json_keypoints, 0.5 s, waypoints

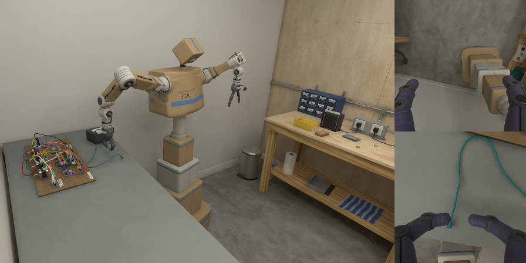R -54 -598 87, -1 0 -100, -99 10 0, 24, tips 0 -21 130, 0 19 130. L 313 262 295, 0 0 -100, 0 -100 0, 126, tips 0 75 146, 0 -74 147. Base. Camera 1184 -1415 814, -54 75 -38, 80 60 6
{"right": {"points": [-53.0, -597.6, 207.1, -31.9, -600.0, 87.0, -75.2, -595.5, 87.2], "thumb": [0.0, -21.3, 130.0], "index": [0.0, 18.9, 130.1]}, "left": {"points": [313.2, 262.0, 414.5, 313.1, 189.0, 294.5, 312.9, 335.1, 294.5], "thumb": [0.0, 74.6, 146.0], "index": [0.0, -74.0, 146.6]}, "base": [0.0, 0.0, 0.000]}

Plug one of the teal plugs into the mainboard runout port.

{"right": {"points": [-85.0, -597.5, 204.5, -65.3, -590.1, 84.2, -110.2, -593.7, 85.1], "thumb": [0.0, -21.3, 130.3], "index": [0.0, 20.4, 130.6]}, "left": {"points": [313.3, 262.1, 414.5, 313.2, 189.1, 294.5, 313.0, 335.2, 294.5]}}
